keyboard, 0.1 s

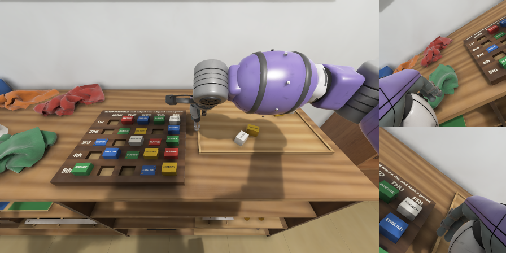R 22 324 355, 0 100 0, -4 0 100, 42, tips 15 18 125, 23 75 126, 7 75 125, -10 40 66. L -499 215 17, 0 100 0, 18 0 -98, 96, tips 15 12 123, 21 -106 124, 4 -106 125, -13 -107 122. Base. Head -10 44. Camera 1208, 0 70 72, 100 0 0

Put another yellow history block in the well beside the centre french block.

R> d27 w10
